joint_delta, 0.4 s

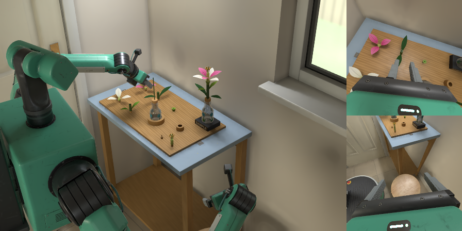R joints 17 31 -11 113 -104 81 -54, 546 -173 93, 22 75 -62, 97 -16 16, 110. L joints 63 77 -72 97 -125 52 47, 653 567 124, 62 17 -77, 28 -96 1, 30. Torso joints 592. Base. Camera -153 -1129 1209, 40 73 -56, 86 -50 -3

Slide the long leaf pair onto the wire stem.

R500501501502501501502500 L504425485392454506547500 T498 B500500500
